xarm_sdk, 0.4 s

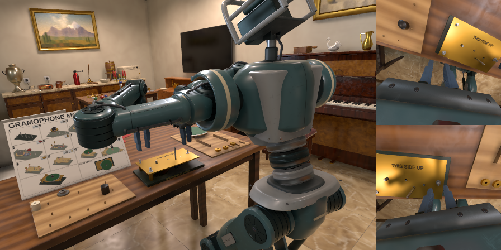R 352 155 912, 0 -1 -100, 41 -91 1, 25. L 271 371 963, 0 0 -100, 26 -97 0, 25. Base. Camera -538 589 1272, 86 -43 -28, -46 -88 -6
right.set_servo_cartesian([352.1, 155.3, 911.9, 179.2, 0.3, 24.4])
right.set_gripper_position(196)
left.set_servo_cartesian([270.7, 371.5, 963.4, 179.8, 0.3, 15.1])
left.set_gripper_position(196)
base.move(0.0, 0.0, 0.0)

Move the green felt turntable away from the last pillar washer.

right.set_servo_cartesian([352.2, 154.5, 911.9, 179.3, 0.3, 24.3])
left.set_servo_cartesian([270.9, 370.7, 963.6, 179.9, 0.3, 15.1])
base.move(17.2, -43.2, 4.3)
